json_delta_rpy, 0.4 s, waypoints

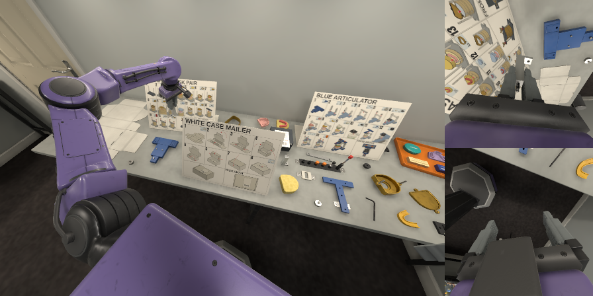R 401 -400 254, 0 1 -100, 71 -71 0, 94. L 548 575 213, 5 31 -95, -99 12 -1, 17. Base. Head 29 52. Camera 116 37 674, 54 30 -79, 49 -87 0

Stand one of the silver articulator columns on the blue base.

{"right": {"position": {"x": -0.3, "y": -0.1, "z": -0.1}}, "left": {"position": {"x": -90.9, "y": 74.3, "z": -70.9}, "rotation": {"roll": 0.1, "pitch": 0.4, "yaw": 18.3}, "grip": 0.00}}
